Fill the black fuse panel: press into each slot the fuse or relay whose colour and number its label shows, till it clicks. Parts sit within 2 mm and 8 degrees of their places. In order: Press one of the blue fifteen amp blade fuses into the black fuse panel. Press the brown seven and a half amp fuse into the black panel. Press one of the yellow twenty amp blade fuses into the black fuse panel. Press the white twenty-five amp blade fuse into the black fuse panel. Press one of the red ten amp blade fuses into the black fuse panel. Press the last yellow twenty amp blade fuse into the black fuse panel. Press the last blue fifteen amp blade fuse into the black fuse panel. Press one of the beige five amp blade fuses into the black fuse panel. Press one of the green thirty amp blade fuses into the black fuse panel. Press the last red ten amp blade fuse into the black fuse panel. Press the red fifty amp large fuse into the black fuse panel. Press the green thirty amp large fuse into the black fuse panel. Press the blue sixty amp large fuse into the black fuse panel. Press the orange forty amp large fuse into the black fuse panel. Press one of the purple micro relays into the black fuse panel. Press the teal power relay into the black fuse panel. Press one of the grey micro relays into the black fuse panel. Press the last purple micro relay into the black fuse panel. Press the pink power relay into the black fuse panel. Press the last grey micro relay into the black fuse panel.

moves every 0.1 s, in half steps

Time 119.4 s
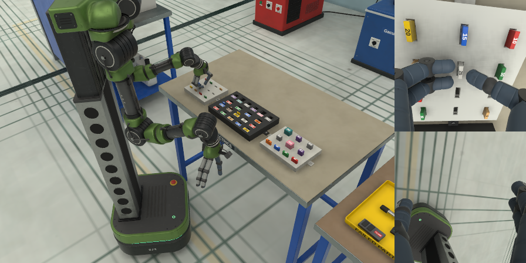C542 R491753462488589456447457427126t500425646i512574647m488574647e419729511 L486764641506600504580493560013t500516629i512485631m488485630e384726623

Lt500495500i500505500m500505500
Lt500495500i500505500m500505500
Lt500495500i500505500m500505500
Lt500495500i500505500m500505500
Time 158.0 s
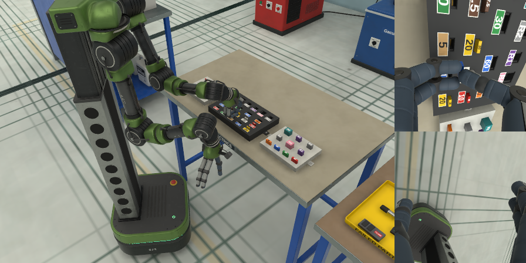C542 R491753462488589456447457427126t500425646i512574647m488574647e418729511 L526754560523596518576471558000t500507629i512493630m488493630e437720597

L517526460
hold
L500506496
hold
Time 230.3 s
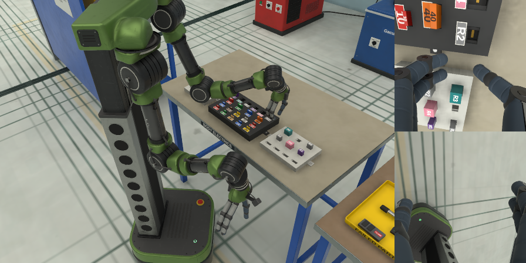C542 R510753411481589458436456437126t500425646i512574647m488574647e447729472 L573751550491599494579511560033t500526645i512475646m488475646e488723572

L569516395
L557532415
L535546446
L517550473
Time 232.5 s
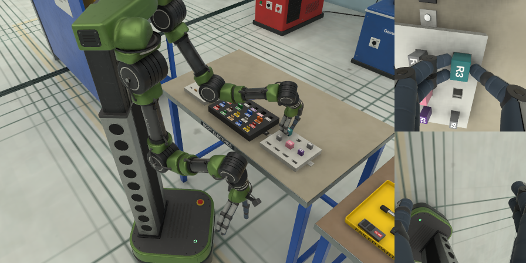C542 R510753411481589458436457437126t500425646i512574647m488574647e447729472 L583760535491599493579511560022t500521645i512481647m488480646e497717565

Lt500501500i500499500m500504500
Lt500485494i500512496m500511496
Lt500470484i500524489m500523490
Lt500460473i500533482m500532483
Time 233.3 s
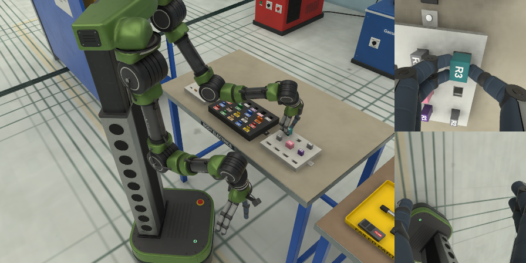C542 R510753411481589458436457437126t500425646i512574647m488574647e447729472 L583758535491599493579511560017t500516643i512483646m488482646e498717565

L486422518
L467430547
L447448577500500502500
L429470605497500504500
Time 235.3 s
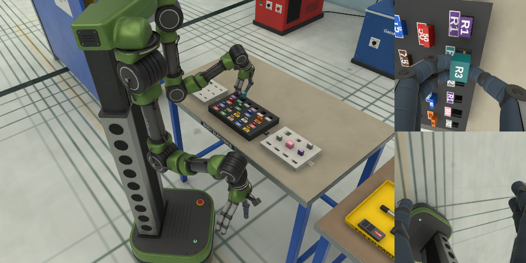C542 R510753411481589458436457437126t500425646i512574647m488574647e447729472 L538752602488599491579515559017t500516643i512483646m488483646e453729584

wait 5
L500500500
hold
hold
Lt500465479i500535481m500534481
hold
hold
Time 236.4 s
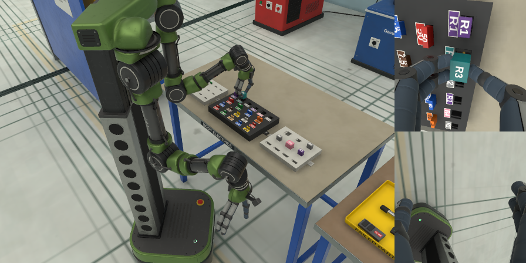C542 R510753411481589458436457437126t500425646i512574647m488574647e447729472 L538752602488599491579515559017t500517643i512483646m488483646e452729584

L498500500
L496502499502498498500
L496508499
L496514499
L496522499
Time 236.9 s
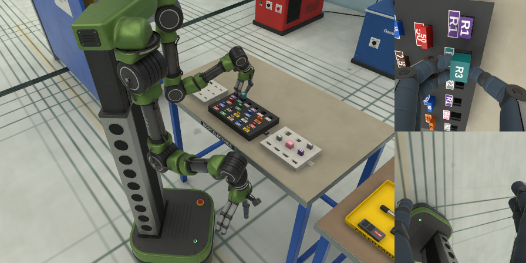C542 R510753411481589458436457437126t500425646i512574647m488574647e447729472 L538754602489599492579514560017t500517643i512483646m488483646e451729584

L496530499
L496536499
L494538499
L494540499
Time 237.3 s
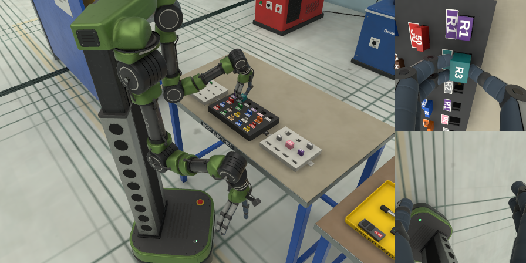C542 R510753410481589458435457437126t500425646i512574647m488574647e447729472 L538757602490599492579513560016t500517643i512483646m488483646e450729584

L492542499t500463476i500533483m500532484
L492536499
hold
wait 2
L494522499t500471484i500526489m500525489
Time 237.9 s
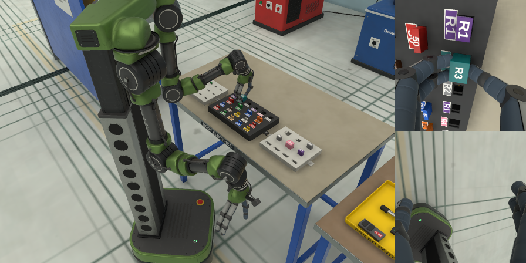C542 R510753410481589459435457437126t500425646i512574647m488574647e447729472 L538758602490599492579512560016t500516642i512483645m488482645e449729584

L496512499t500490496i500509497m500509497
L498504500t500501500i500499500m500500501
L498496500t500502500i500498500m500498500
L498474500t500503500i500498500m500497500
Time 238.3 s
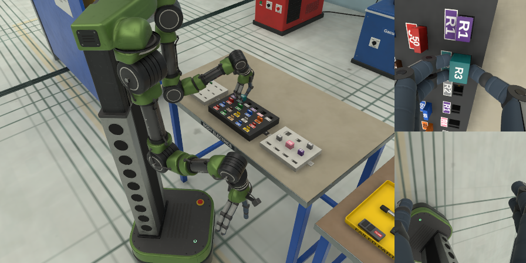C542 R510753411481589458436456437126t500425646i512574647m488574647e447729472 L538758602489599492579514560021t500519642i512480646m488480646e450729584

L501452496t500502500i500498500
L512440470
L524446439500500498500i500498500m500499500
L540464406t500502502i500497501m500497501
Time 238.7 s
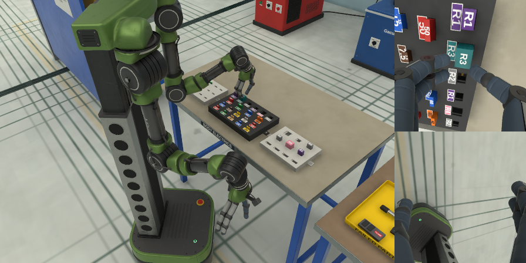C542 R510753411481589458435457437126t500425646i512574647m488574647e447729472 L539751598489599492579513560025t500520642i512479646m488478646e454729585

L551484383503500496500t500504503
L557496370t500504502i500498500
L558502365503502496500t500503501i500498500
L559502363m500499500
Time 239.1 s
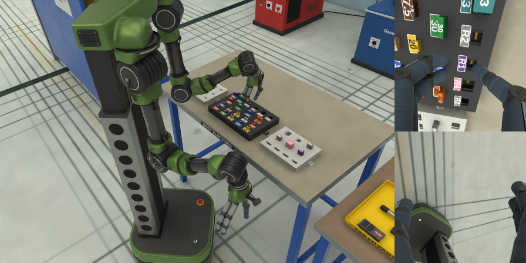C542 R510753411481589458436456437126t500425646i512574647m488574647e447729472 L548749580490599494579511560031t500525645i512476646m488476647e462729584

L559502363
L559504363498500498500
L559504363t500501500
L559504363
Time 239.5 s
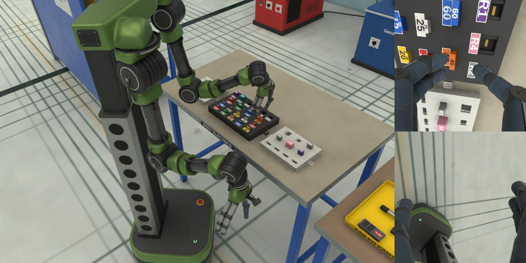C542 R510753411481589458436456437126t500425646i512574647m488574647e447729472 L556750561491599495580510560033t500525645i512475646m488475647e474727578

L559504363
L558502365
L556506368
L548520387
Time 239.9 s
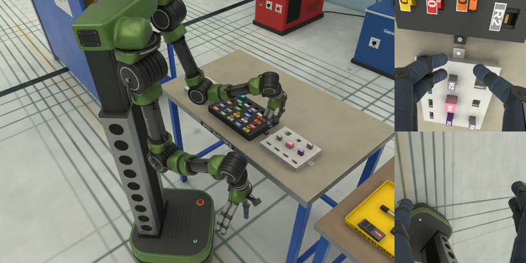C542 R510753411481589458436456437126t500425646i512574647m488574647e447729472 L567751537491599494580510560034t500526645i512475646m488475647e486723568

L535538411
L523550445
L509552473
L501540492
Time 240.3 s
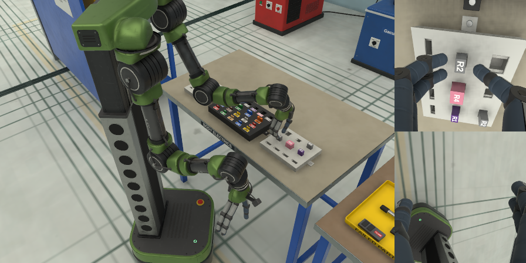C542 R510753410481589458436457437126t500425646i512574647m488574647e447729472 L571757526491599494580510560034t500526645i512475646m488475647e491720563

hold
hold
hold
hold
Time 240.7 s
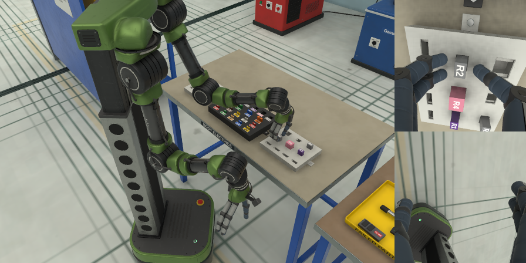C542 R510753411481589458436457437126t500425646i512574647m488574647e447729472 L571760525492599494580510560034t500526645i512475646m488475647e490720563

hold
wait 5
Lt500496500i500505500m500505500
hold
L499498504t500496500m500505500
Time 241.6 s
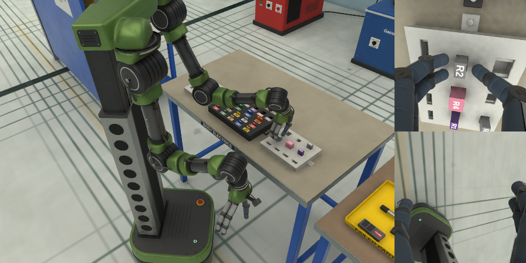C542 R510753411481589458436457437126t500425646i512574647m488574647e447729472 L571760525492599494580510560028t500523645i512478646m488478647e490720563

Lt500496500i500505500m500505500
Lt500496500i500505500m500505500
Lt500496500m500505500
Lt500496500i500505500m500505500
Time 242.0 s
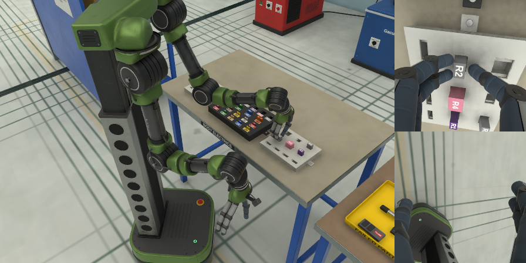C542 R510753411481589458436457437126t500425646i512574647m488574647e447729472 L571760526492599494580510560018t500519645i512483646m488484647e490720563

Lt500496500i500505500m500505500
Lt500496500i500505500m500505500
L498500502t500501500i500501500m500501500
Lt500485493i500512495m500513494
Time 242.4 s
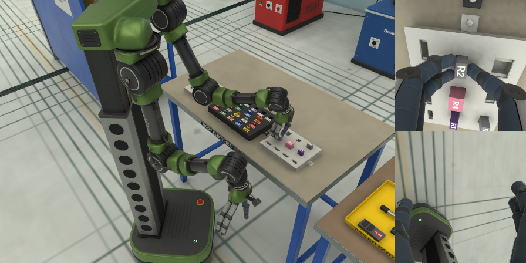C542 R510753411481589458436457437126t500425646i512574647m488574647e447729472 L571760526492599494580510560013t500517646i512486647m488487647e490720563

Lt500470482i500524488m500525487
Lt500461472i500532481m500533480
Lt500463474
L498486502t500465476i500532481
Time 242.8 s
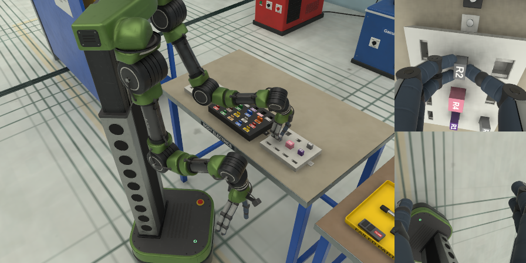C542 R510753410481589458436457437126t500425646i512574647m488574647e447729472 L571760526492599494580510560008t500513643i512487646m488488646e490720563

L500468502
L497444506
L493424515
L482424539500500502500
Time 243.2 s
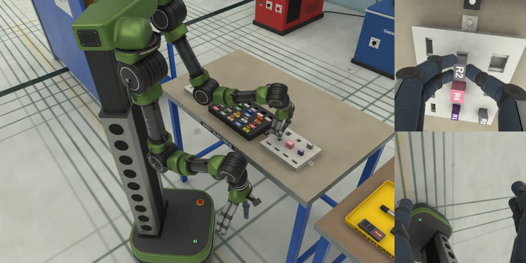C542 R510753411481589458436457437126t500425646i512574647m488574647e447729472 L571754526492599494580510560008t500513643i512487646m488488646e491720563

L469440576497500504500
L457464608497500506500
L447482630497500506500
L443492640497500506500
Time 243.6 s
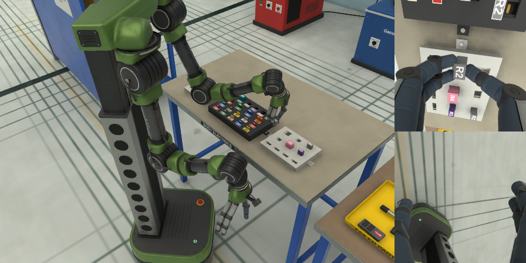C542 R510753410481589459436457437126t500425646i512574647m488574647e447729472 L567747537490599493579512560008t500513643i512487646m488488646e487723569

L442496644497500506500
L442498644497500506500
L442498644
L440498643
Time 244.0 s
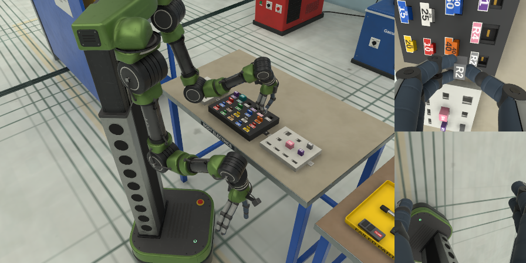C542 R510753411481589458435457437126t500425646i512574647m488574647e447729472 L558746561487599490579516559008t500513643i512487646m488488646e477727579

L440498643t500466478i500533480m500533480
L441502639
L444510634
L453524607
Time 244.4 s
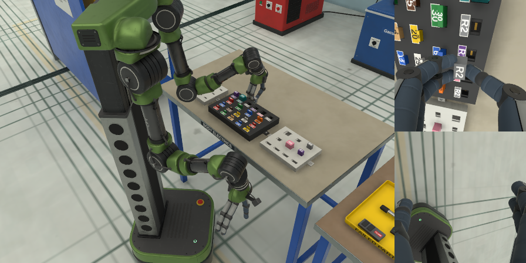C542 R510753411481589458435457437126t500425646i512574647m488574647e447729472 L549746583487599490579516559008t500513643i512487646m488488646e466729584

L468540569
L483544535
L493532513
hold
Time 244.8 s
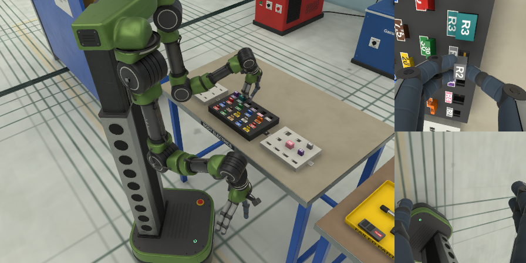C542 R510753411481589458436457437126t500425646i512574647m488574647e447729472 L545752592487599490579516559008t500513643i512487646m488488646e460729585

hold
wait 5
L498500500
hold
hold
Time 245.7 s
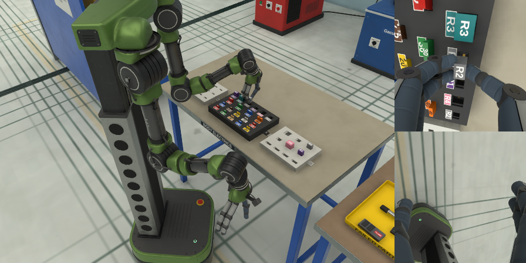C542 R510753411481589458436457437126t500425646i512574647m488574647e447729472 L545753592487599491579516559008t500513643i512487646m488488646e460729585

L496500497503500496500
L494500497503500493500t500466479i500533479m500534479
L494506497503500493500
L496514497503500494500
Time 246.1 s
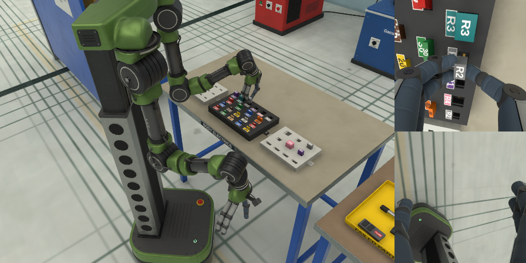C542 R510753411481589458436456437126t500425646i512574647m488574647e447729472 L545753592489599492579513560008t500513643i512488646m488488646e457729585

L496524499
L496532499
L494536501
L492538499
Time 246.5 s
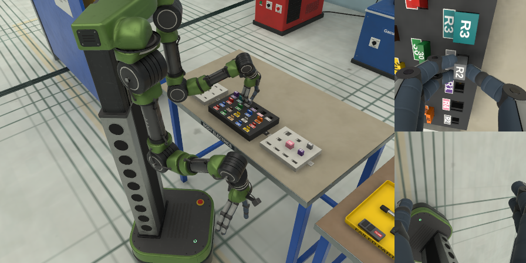C542 R510753411481589458435457437126t500425646i512574647m488574647e447729472 L545757591491599493579511560008t500513643i512488646m488488646e455729585

L492540499
L492542499t500464475i500531482m500532481
L492538499
hold
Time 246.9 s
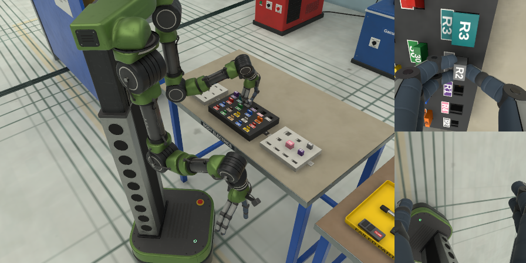C542 R510753411481589458435457437126t500425646i512574647m488574647e447729472 L545758592492599493580510560008t500513642i512488645m488488645e454729585

hold
Lt500465477m500532482
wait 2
L494524499t500481491i500517493m500517493
L496514499t500500499i500501500m500501500
L498506500t500501500i500499500m500499500
